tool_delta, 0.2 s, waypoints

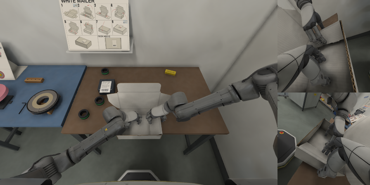R 114 727 341, 8 100 -1, -100 8 3, 60, tips 13 13 134, 25 90 136, 7 89 135, -11 89 131. L -35 762 334, 1 100 1, -86 1 -50, 59, tips 12 -12 134, 25 -85 135, 6 -89 135, -11 -89 131. Base. Head 0 52. Camera 780, 0 78 62, 100 0 0

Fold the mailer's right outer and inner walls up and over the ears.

R499502501499500500499t500500500i500499500m500500500r500500500 L500503515502501500499t500497501i500497500m500500500r500500500 B500500500 E500500
